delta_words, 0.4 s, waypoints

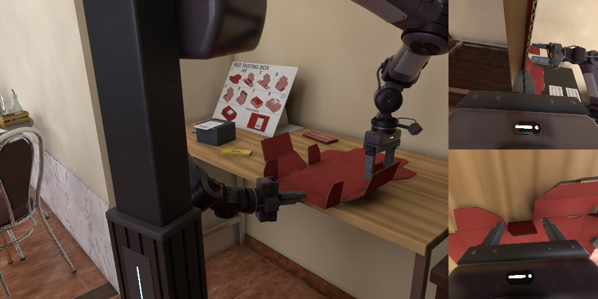R 410 442 989, -6 100 -4, -78 -7 -62, 84. L 181 475 929, 97 8 21, 7 -100 5, 3. Base. Camera 481, -2 33 94, 100 6 0

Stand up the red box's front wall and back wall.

R right 0 L right 2 up 14 away 2 tipnear 10 tipleft 13 close 2 B500500500
